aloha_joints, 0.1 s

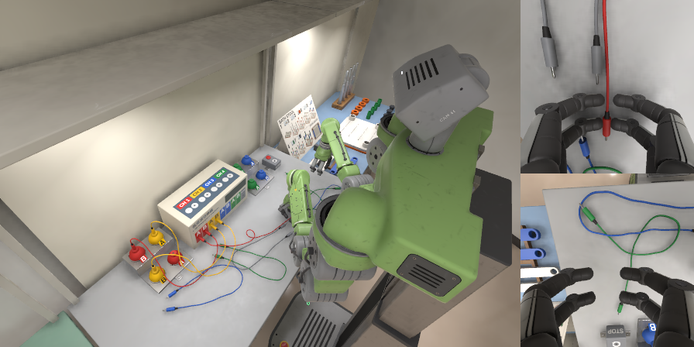R joints 42 -27 80 59 58 -145 -73, 361 -451 100, 0 0 -100, 2 100 0, 33, tips 19 -25 131, 18 24 130, -18 24 130, -18 -24 130. L joints -54 6 37 57 43 -124 -100, 354 -182 -3, 0 -1 -100, 96 -29 0, 10, tips 19 15 130, 18 -11 130, -18 -13 131, -18 12 131. Torso joints 712. Base. Camera 59 535 977, 41 -61 -68, -82 -58 3
[-0.944, 0.108, 0.638, 0.998, 0.755, -2.158, -1.737, 0.08, 0.019, 0.015, 0.130, 0.018, -0.011, 0.130, -0.018, -0.013, 0.131, -0.018, 0.012, 0.131, 0.734, -0.467, 1.388, 1.021, 1.010, -2.529, -1.273, 0.26, 0.019, -0.025, 0.131, 0.018, 0.024, 0.130, -0.018, 0.024, 0.130, -0.018, -0.024, 0.130, 0.712, 0.000, 0.000, 0.000]

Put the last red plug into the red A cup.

[-0.944, 0.109, 0.631, 0.994, 0.752, -2.152, -1.740, 0.02, 0.019, 0.011, 0.130, 0.018, -0.006, 0.130, -0.018, -0.014, 0.131, -0.018, 0.013, 0.131, 0.734, -0.466, 1.388, 1.020, 1.011, -2.530, -1.272, 0.26, 0.019, -0.025, 0.131, 0.018, 0.024, 0.130, -0.018, 0.024, 0.130, -0.018, -0.024, 0.130, 0.712, 0.000, 0.000, 0.000]
